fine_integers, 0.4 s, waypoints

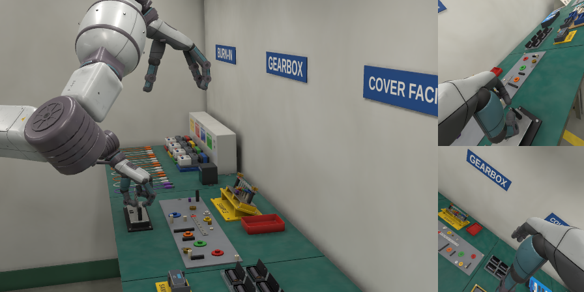R 630 -289 540, 0 0 -100, 100 0 0, 119, tips 21 -14 152, 30 130 154, 6 130 155. L 603 138 78, 8 -6 -100, -80 59 -10, 10, tips 24 -36 133, 27 -76 135, 9 -56 81. Base. Camera 266 -1655 691, 32 92 -22, 94 -34 -2
63008,-28920,54040,-22217,-22203,-33,11900,2127,-1355,15192,2996,12957,15361,573,13025,15452,60272,13813,7774,-13952,27603,-1378,993,2435,-3573,13285,2656,-7634,13531,891,-5577,8060,0,0,0

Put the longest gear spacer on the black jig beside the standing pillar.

63003,-28929,53982,-22215,-22200,-29,11900,2124,-1353,15192,2996,12954,15362,572,13022,15453,63780,13452,9424,-13134,28151,-1238,989,2433,-3663,13288,2626,-8003,13469,890,-5479,9171,3,7,-1
